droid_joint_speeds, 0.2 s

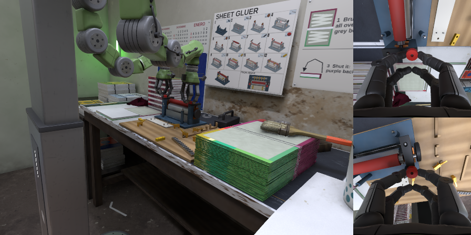R joints -26 4 60 39 133 133 -103, 501 22 999, -5 1 -100, -17 -99 0, 18, tips 18 -17 146, 18 17 146, -18 8 143, -18 -6 143. L joints 6 3 38 74 112 153 107, 515 261 1000, 0 6 -100, -100 2 0, 19, tips 19 17 146, 18 -18 146, -18 -8 143, -18 8 143. Torso joints 840. Base. Camera -251 -766 1185, 63 74 -25, 77 -64 5

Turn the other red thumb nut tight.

[0.00, 0.14, -0.42, 0.42, 0.01, 0.09, 2.13, 0.97, 0.000, 0.000, 0.000, 0.000, 0.000, 0.000, 0.000, 0.000, 0.000, 0.000, 0.000, 0.000, -0.01, -0.06, 0.20, -0.21, 0.41, -0.40, -1.85, 0.97, 0.000, -0.006, 0.000, 0.000, 0.005, -0.001, 0.000, 0.008, -0.001, 0.000, -0.008, -0.001, 0.000, 0.000, 0.000, 0.00]
